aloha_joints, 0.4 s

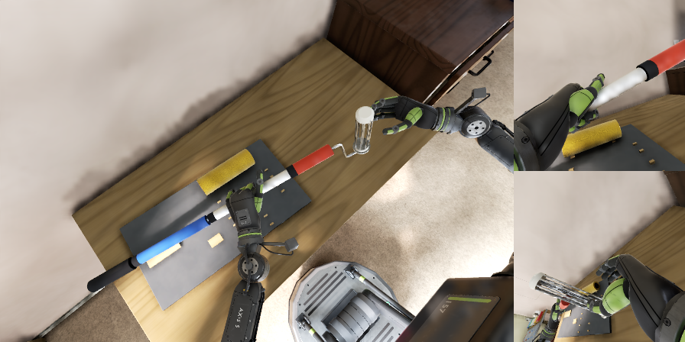R joints -6 65 16 117 104 -33 61, 475 -284 1057, 28 95 -11, 95 -30 -13, 52, tips 15 13 124, 21 81 126, 4 80 125, -12 81 121, -28 83 109. L joints 51 44 -65 105 -13 -22 100, 588 56 951, 52 -63 -58, -70 6 -71, 0, tips 63 -97 78, 21 -32 67, 5 -31 57, -11 -29 51, -28 -39 66. Torso joints 362. Base. Camera 387 213 1668, 29 -25 -92, -66 -76 0
[0.897, 0.766, -1.133, 1.837, -0.235, -0.390, 1.753, 0.00, 0.063, -0.097, 0.078, 0.021, -0.032, 0.067, 0.005, -0.031, 0.057, -0.011, -0.029, 0.051, -0.028, -0.039, 0.066, -0.101, 1.134, 0.281, 2.036, 1.810, -0.583, 1.066, 0.54, 0.015, 0.013, 0.124, 0.021, 0.081, 0.126, 0.004, 0.080, 0.125, -0.012, 0.081, 0.121, -0.028, 0.083, 0.109, 0.362, 0.000, 0.000, 0.000]

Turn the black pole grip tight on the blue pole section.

[1.110, 0.905, -1.189, 1.946, 0.049, -0.379, 1.804, 0.00, 0.065, -0.095, 0.080, 0.022, -0.033, 0.063, 0.005, -0.035, 0.056, -0.011, -0.031, 0.049, -0.029, -0.041, 0.062, -0.113, 1.100, 0.222, 2.100, 1.708, -0.460, 1.115, 0.54, 0.015, 0.012, 0.125, 0.021, 0.081, 0.126, 0.004, 0.081, 0.125, -0.012, 0.081, 0.121, -0.028, 0.083, 0.109, 0.362, 0.000, 0.000, 0.000]
